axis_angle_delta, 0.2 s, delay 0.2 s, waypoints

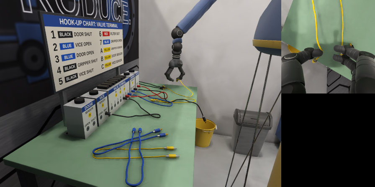R 355 -742 920, 0 -1 -100, 97 24 0, 28, tips 0 -26 158, 15 24 161, -15 24 160. Base. Camera 673 595 1287, -3 -94 -33, -100 3 0

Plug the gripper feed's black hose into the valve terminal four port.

position: 0.0 -0.3 -0.1; rotation: -0.12 -0.08 0.99 0.7; gripper: 2.7; thumb: 0.0 0.0 0.1; index: 0.0 0.0 0.0; middle: 0.0 0.0 0.0
base: 0.0 0.0 0.0
